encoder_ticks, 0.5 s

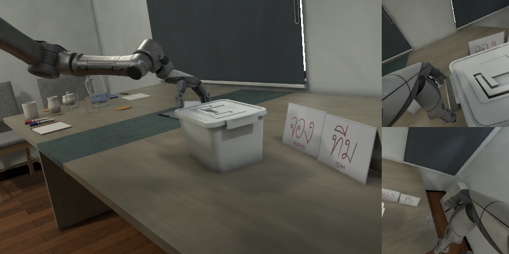R joints 113 24 -70 61 -103 87 -119, 667 129 565, 0 0 -100, 100 0 0, 104, tips 9 -10 133, 25 112 135, 7 113 135, -11 113 131. L joints -5 63 -7 101 35 -54 70, 543 618 129, 16 -21 -96, -73 -68 3, 84, tips 11 -2 134, 25 -105 135, 6 -99 135, -11 -97 131. Torso joints 788. Camera 768 -524 373, -21 95 -25, 97 18 -14
3336,2318,1249,2745,872,3041,699,104,9,-10,133,25,112,135,7,113,135,-11,113,131,1993,2767,1964,3200,2448,1431,2845,84,11,-2,134,25,-105,135,6,-99,135,-11,-97,131,788

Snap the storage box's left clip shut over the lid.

3336,2318,1249,2746,872,3041,700,104,9,-10,133,25,112,135,7,113,135,-11,113,131,2102,2789,1845,3234,2334,1215,2860,69,11,-9,134,25,-101,136,6,-99,135,-11,-97,131,788
